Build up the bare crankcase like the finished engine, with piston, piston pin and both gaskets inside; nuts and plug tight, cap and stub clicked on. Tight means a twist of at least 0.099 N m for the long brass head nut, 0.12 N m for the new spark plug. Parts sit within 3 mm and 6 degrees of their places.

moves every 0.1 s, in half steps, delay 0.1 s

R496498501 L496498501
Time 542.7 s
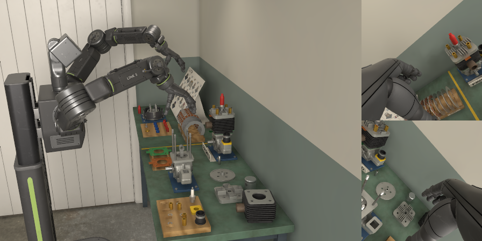C520 R497607575500600500595500531081t513490603i518589604m503590605r489590602l476588586e419581519 L489595693500600500405500468080t513510603i518411604m503410605r489410602l476412586e398562716

L497500500
L496508499496504501500
L496522493490508504500e511520520
R499498501 L491536489483514509500e517538537
L489548486476518513500e521554549
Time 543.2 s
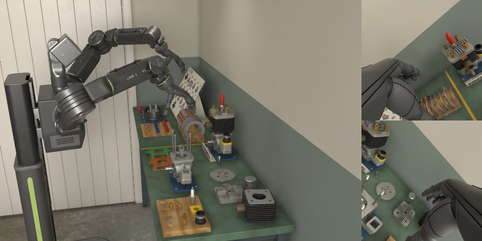C520 R497607575500600500595500531081t513490603i518589604m503590605r489590602l476588586e419581519 L489598691497600496404496473080t513510603i518411604m503410605r489410602l476412586e399565719

L483556489467524513500e521572564
L477560492462526513500e517590576
L469558503456528510500e509606585
L462554518453526507500e497622591
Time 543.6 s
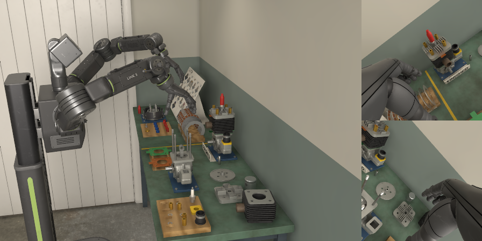C520 R497607575500600500595500531081t513490603i518589604m503590605r489590602l476588586e419581519 L486608688488596476402485489080t513510603i518411604m503410605r489410602l476412586e402579731

L453548541452522503500e479636592
L445542567452516497500e458644591
L437540595456510493500e432646585
L425536620463502489500e411638575
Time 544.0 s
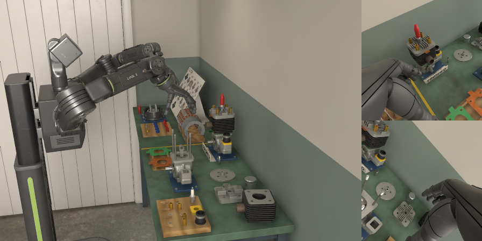C520 R497607575500600500595500531081t513490603i518589604m503590605r489590602l476588586e419581519 L477616697485586452401485504080t513510603i518411604m503410605r489410602l476412586e395602747

L413536639473494484500e387622565
Re500496503 L397532649486488483500e369600550
Re501496504 L384526650499484484500e356574537
L376518642513482487500e354544521
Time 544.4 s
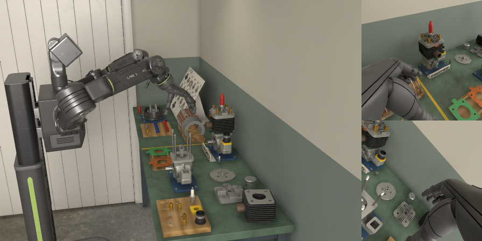C520 R497607575500600500595500531081t513490603i518589604m503590605r489590602l476588586e419580519 L461622721497581442400496500080t513510603i518411604m503410605r489410602l476412586e373621756

L373508628524482490500e356512509
Re501498501 L374496606534484494500e367486500
L384482582542488500500e383462493
L397472558547494504500
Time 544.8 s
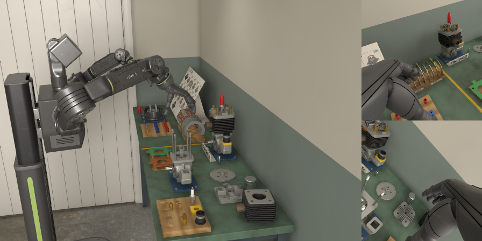C520 R497607575500600500595500531081t513490603i518589604m503590605r489590602l476588586e419580520 L440622741506590457401502489080t513510603i518411604m503410605r489410602l476412586e349620757

L412466537550500507500e425440482
Re500496500 L431466519548504508500e442436482
L449466506544506510500e459434482
L463472494537508511500e476442484
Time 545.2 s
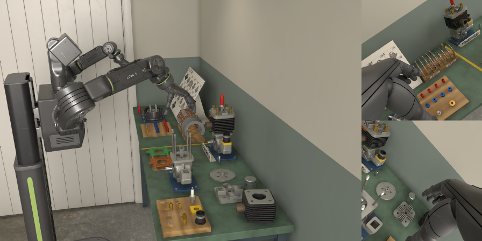C520 R497607575500600500595500531081t513490603i518589604m503590605r489590602l476588586e419580520 L427617747502599484400500490080t513510603i518411604m503410605r489410602l476412586e337609754

L475476492530508510500
L483482492521506507500
L490488493513504504500
hold
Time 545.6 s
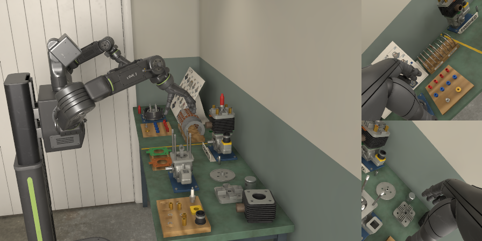C520 R497607575500600500595500531081t513490603i518589604m503590605r489590602l476588586e419580520 L423613746497600499400497494080t513510603i518411604m503410605r489410602l476412586e335602752

hold
hold
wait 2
L496498499
hold
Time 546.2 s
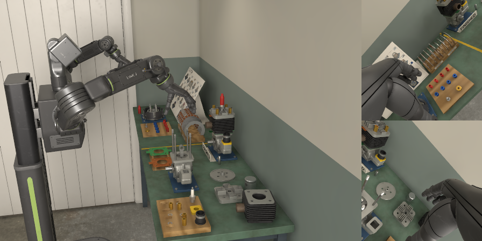C520 R497607575500600500595500531081t513490603i518589604m503590605r489590602l476588586e419580520 L423613746496600499400496494080t513510603i518411604m503410605r489410602l476412586e335601751

hold
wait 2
R497500494
R496500487501502499500
R494500475504504499500
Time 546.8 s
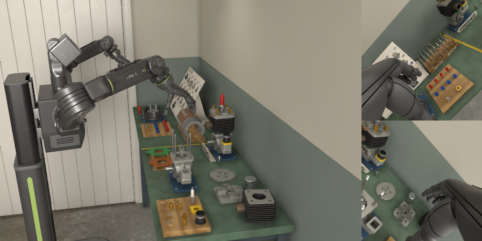C520 R497607575500600500595500531081t513490603i518589604m503590605r489590602l476588586e419581519 L423613746496600499400496494080t513510603i518411604m503410605r489410602l476412586e335601751

R496500462506508500500e484520482
R494502449508510500500e477524477
R493508442511510500500e472530475
R489514438514510500500e472546469
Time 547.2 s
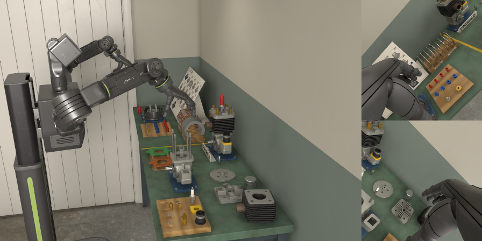C520 R496608567500600505596498526081t513490603i518589604m503590605r489590602l476588586e415585515 L423613746496600499400496494080t513510603i518411604m503410605r489410602l476412586e335601751

R489520438516510501500e474554469
R490526445517508503500e482562470
R493534456518504504500e487566473
R496542470520498506500e497574477
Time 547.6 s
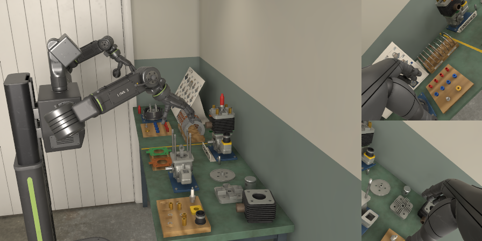C520 R495612558500599516598497521081t513490603i518589604m503590605r489590602l476588586e412596510 L423613746496600499400496494080t513510603i518411604m503410605r489410602l476412586e335601751

R499544487520494506500e508576483
R503544508520488506500e520578489
R506540531517482503500e537572497
R510534552514476503500e551562506
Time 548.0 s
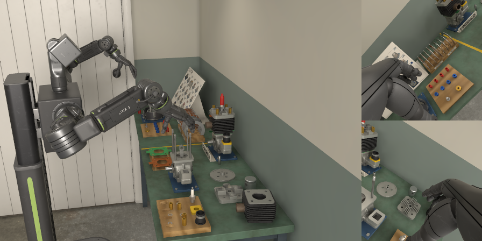C520 R495620558495596528596497527081t513490603i518589604m503590605r489590602l476588586e414609508 L423613746496600499400496494080t513510603i518411604m503410605r489410602l476412586e335601751

R511524568507472501500
R511514579503470500500
R510502586497470497500e568520528 Le501500499
R507492589493468496500e565502531 Le500502500
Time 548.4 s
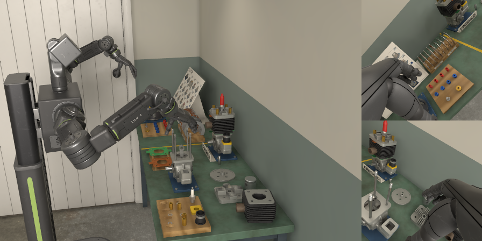C520 R497624571489595529590497543081t513490603i518589604m503590605r489590602l476588586e425617511 L423613746496600499400496494080t513510603i518411604m503410605r489410602l476412586e335602751

R503482588489470492500e561480535
R500476582484470490500e559472537
R497474571482474490500e548462534
R496472561479478490500e541456532
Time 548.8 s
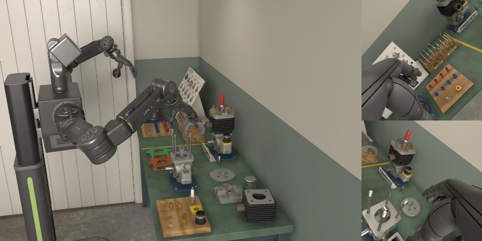C520 R498620585490598519581497559081t513490603i518589604m503590605r489590602l476588586e436613517 L423613746496600499400496494080t513510603i518411604m503410605r489410602l476412586e335602752

R494470548477482489500e533454530
R494472537480486489500e523454525
R493474527482488490500e514458520
R494478520484492490500e509460517
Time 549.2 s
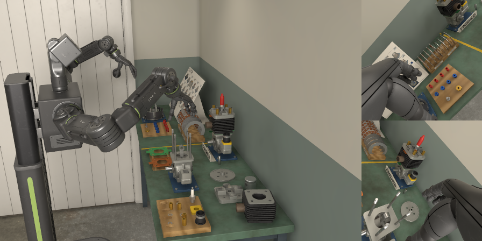C520 R497616592495600506575500567081t513490603i518589604m503590605r489590602l476588586e440605522 L423613746496600499400496494080t513510603i518411604m503410605r489410602l476412586e335602752

R496480513487494493500e504466513
R496486507492496494500
R497492503494498497500
R497496500
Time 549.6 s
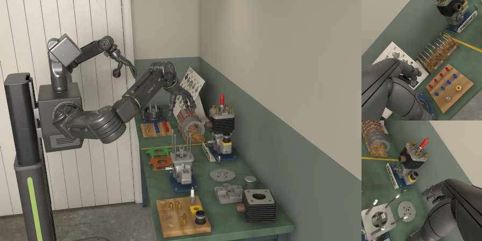C520 R497613594498600499573502569081t513490603i518589604m503590605r489590602l476588586e441600523 L423613746496600499400496494080t513510603i518411604m503410605r489410602l476412586e335602752

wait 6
R497498497
hold
hold
hold
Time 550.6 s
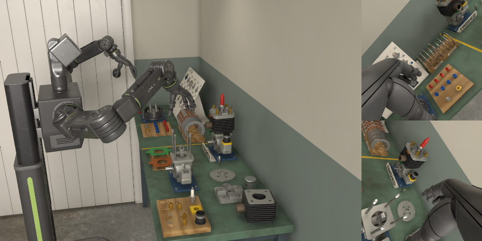C520 R497613594498600499573502569081t513490603i518589604m503590605r489590602l476588586e441600524 L423613746496600499400496494080t513510603i518411604m503410605r489410602l476412586e335602752

B500498499
B502489495
B504475490
B507460484
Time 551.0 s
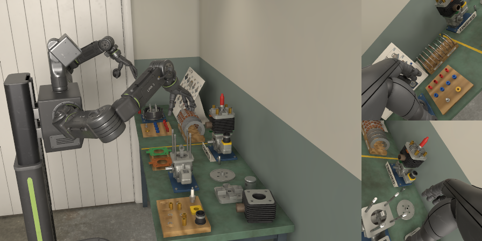C520 R498612590499600498574502568081t513490603i518589604m503590605r489590602l476588586e441600518 L426614743497600499400497496080t513510603i518411604m503410605r489410602l476412586e339602748

B508448479
L503494489503500500500 B509440476
R497500497 B509438475
B509440476
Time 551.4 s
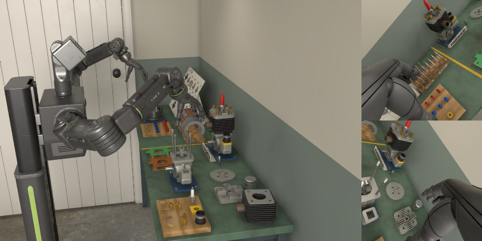C520 R507614557498600499578502563081t513490603i518589604m503590605r489590602l476588586e444600492 L445613715496600500400496502080t513510603i518411604m503410605r489410602l476412586e357602728

B508446478
B507456482
B505469487
B503484493
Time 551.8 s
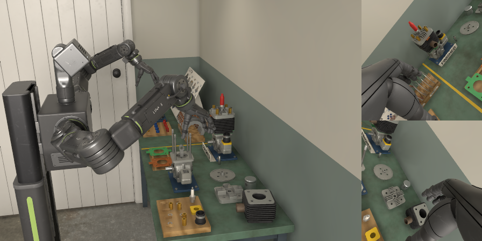C520 R511614532498600500581502558081t513490603i518589604m503590605r489590602l476588586e446600471 L458613692496600501400496507080t513510603i518411604m503410605r489410602l476412586e371602711

L493504510
hold
hold
hold
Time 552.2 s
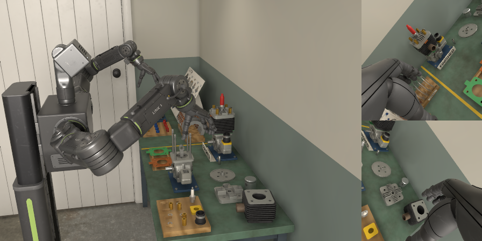C520 R511613533499600499581502558081t513490603i518589604m503590605r489590602l476588586e446600470 L458613693497600500400497508080t513510603i518411604m503410605r489410602l476412586e372602710

hold
hold
hold
hold
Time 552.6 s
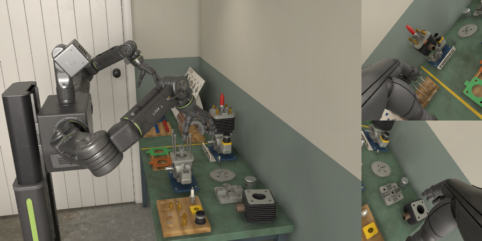C520 R511613532498600499581502558081t513490603i518589604m503590605r489590602l476588586e446600470 L459613692497600500400497508080t513510603i518411604m503410605r489410602l476412586e372602710

hold
L499502499
L500508497496502499500e503512503
L503516494492506497500e503524506
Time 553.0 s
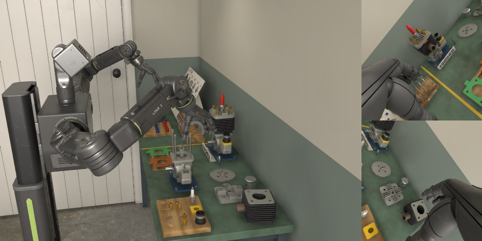C520 R511613532498600499581502558081t513490603i518589604m503590605r489590602l476588586e446600470 L459614692497600500400497508080t513510603i518411604m503410605r489410602l476412586e372603710

L508526491487510496500e509536508
L513532484486514494500e516544510
L523538472483518494500e525552511
L531540455483524494500
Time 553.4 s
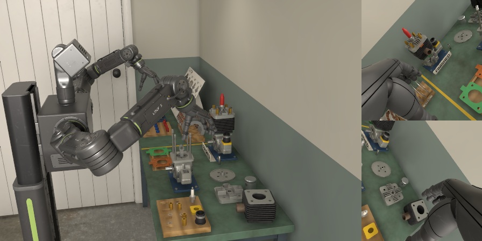C520 R511613532498600499581502558081t513490603i518589604m503590605r489590602l476588586e446600470 L462620689500600490402501517080t513510603i518411604m503410605r489410602l476412586e374610712

L539540438483530494500e555556510
Re499496501 L545534421487536493500e566546507
Re500498500 L548526407493540493500e576530503
Re501502501 L546518394499544493500e586512498
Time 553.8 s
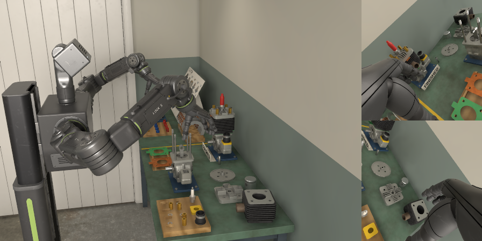C520 R511613532498600499581502558081t513490603i518589604m503590605r489590602l476588586e446600470 L469625678500599483406506534080t513510603i518411604m503410605r489410602l476412586e384618713

Re501500501 L545512387504546493500e590494494
Re500500500 L537508392508544494500e583480490
L527506402513540496500e576466486
L518504417516534496500e566460484
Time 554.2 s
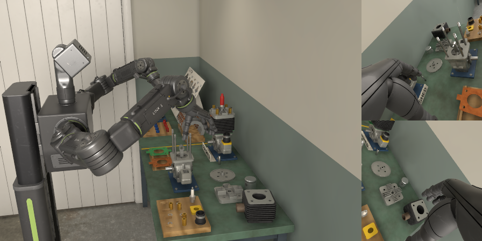C520 R511613532498600499581502558081t513490603i518589604m503590605r489590602l476588586e446600470 L477627659499599488419506558080t513510603i518411604m503410605r489410602l476412586e400616712

L511502432517528497500e552456484
L508502449516522496500e540460486
L504502465514516497500e530466487
L501500479e517476491
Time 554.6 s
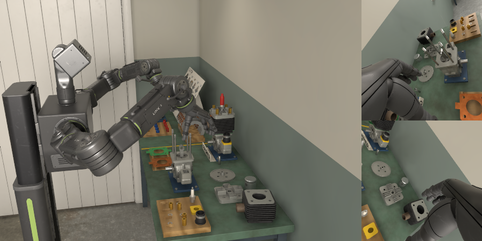C520 R511613532498600499581502558081t513490603i518589604m503590605r489590602l476588586e446600470 L479628649500600498429501570080t513510603i518411604m503410605r489410602l476412586e407609710

L499500490504504499500
hold
hold
hold
R484510516500486500500
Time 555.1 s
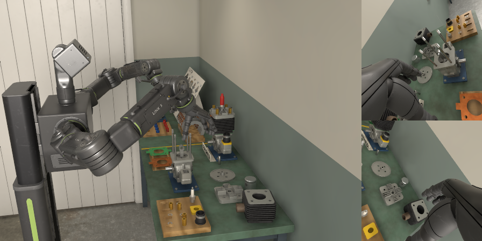C520 R511613532498600499581502558081t513490603i518589604m503590605r489590602l476588586e446600470 L479628648500600500430500571080t513510603i518411604m503410605r489410602l476412586e408607709

R473520533501470499500e499502499
R463528545501458499500e497502497
R460530548501456499500
R459530550501456499500
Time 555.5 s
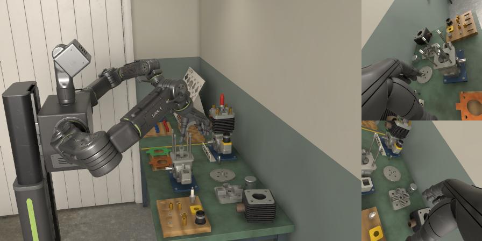C520 R506617538499600499568501573081t513490603i518589604m503590605r489590602l476588586e445600469 L479628648500600500430500571080t513510603i518411604m503410605r489410602l476412586e408607709

R460532548501456499500
R460530548501454499500
R463530545503456500500
R473518533503470500500
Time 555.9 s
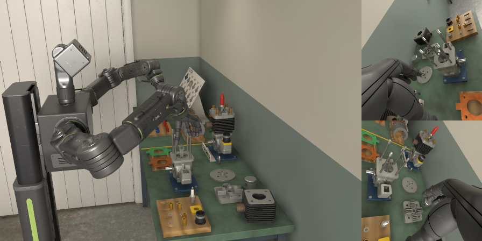C520 R500623546500600499546500589081t513490603i518589604m503590605r489590602l476588586e447602470 L479628648500600500430500571080t513510603i518411604m503410605r489410602l476412586e408607709

R484508516
hold
hold
R499500499500500500500
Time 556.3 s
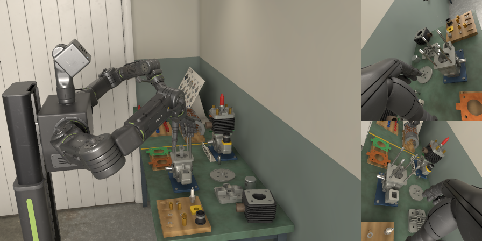C520 R498624548500600500540500592081t513490603i518589604m503590605r489590602l476588586e447603470 L479628648500600500430500571080t513510603i518411604m503410605r489410602l476412586e408607709

hold
Li499500500m500506500r500501500
Li498500500m500528495r500517501l501507503
R497498500 Li496500500m501547477r501544490l503531505
Li496500500m502544463r502554464l506551489
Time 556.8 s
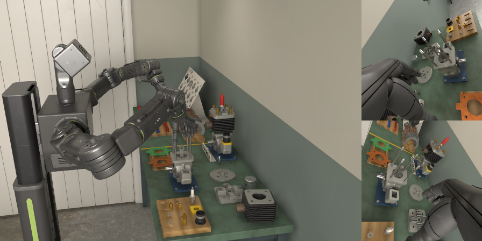C520 R498624548500600500540500592081t513490603i518589604m503590605r489590602l476588586e447603470 L479628648500600500430500571073t513510603i516411604m503438600r490429603l477422590e408607709

Lm502525466r502538456l505547465
Lm502508481l504524460
Lm500502493l501504474
Lm500500495l500499493
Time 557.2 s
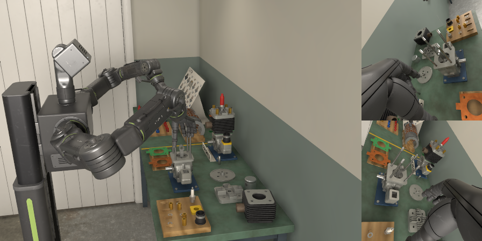C520 R498624548500600500540500592081t513490603i518589604m503590605r489590602l476588586e447603470 L479628648500600500430500571060t513511603i513412604m505463566r492467559l482468553e408607709

L499504501500502500500t500498501i500503501m500500496r500499496l500500498
L500532514500510500500t500492501i500508499
L503568528500520500500t500490498i500512493l500500498
L506598542500530500500t500488494i500512489
